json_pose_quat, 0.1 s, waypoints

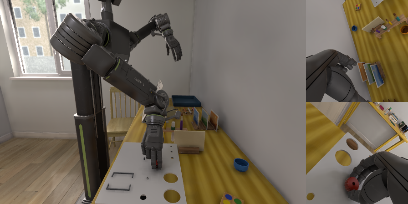R 405 -440 100, 0 0 -100, 7 -100 0, 16, tips 8 24 104, 21 54 105, 5 52 104, -8 36 47, -18 35 43. L 401 101 440, 6 47 -88, -56 74 36, 81, tips 13 10 103, 18 -89 104, 3 -90 105, -11 -90 102, -24 -88 86. Base. Camera 473 -848 406, -19 95 -25, 98 19 0
{"right": {"position": [0.405, -0.440, 0.100], "rotation": [0.002, 0.999, 0.036, 0.002], "gripper": 0.016, "thumb": [0.008, 0.024, 0.104], "index": [0.021, 0.054, 0.105], "middle": [0.005, 0.052, 0.104], "ring": [-0.008, 0.036, 0.047], "little": [-0.018, 0.035, 0.043]}, "left": {"position": [0.401, 0.101, 0.440], "rotation": [0.102, -0.279, 0.928, 0.224], "gripper": 0.081, "thumb": [0.013, 0.010, 0.103], "index": [0.018, -0.089, 0.104], "middle": [0.003, -0.090, 0.105], "ring": [-0.011, -0.090, 0.102], "little": [-0.024, -0.088, 0.086]}, "base": [0.000, 0.000, 0.000]}

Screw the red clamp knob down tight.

{"right": {"position": [0.407, -0.439, 0.101], "rotation": [0.004, 1.000, 0.020, 0.000], "gripper": 0.001, "thumb": [0.024, 0.053, 0.091], "index": [0.018, 0.038, 0.099], "middle": [0.005, 0.042, 0.099], "little": [-0.018, 0.034, 0.043]}, "left": {"position": [0.403, 0.101, 0.440]}}
